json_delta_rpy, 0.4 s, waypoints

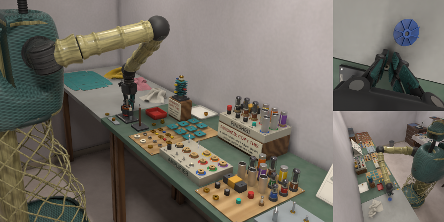R 610 48 22, 0 0 -100, 100 -1 0, 13. Base. Camera -321 -1737 819, 52 77 -38, 83 -55 2

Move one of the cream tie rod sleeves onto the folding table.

{"arm": {"position": {"x": -0.8, "y": -0.1, "z": -0.9}, "rotation": {"roll": 0.2, "pitch": 0.2, "yaw": 0.3}, "grip": 0.23}, "base": {"forward": 0.0, "left": 0.0, "turn_left": 0.1}}
